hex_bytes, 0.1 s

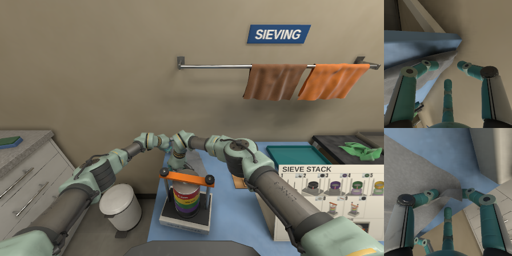R -90 639 454, -20 98 -3, -93 -20 -31, 44, tips 0 -30 146, 26 15 146, -25 15 146. L -136 611 670, 35 66 66, -76 -21 61, 43, tips 0 30 147, 25 -15 147, -25 -15 146. Base. Head 0 36. Camera 1465, 0 59 81, 100 0 0

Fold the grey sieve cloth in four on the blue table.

7F981A7C1800800800AB18008008008008008008008008007D48117A9800800800ABD800800800800800800800800800800800800800800
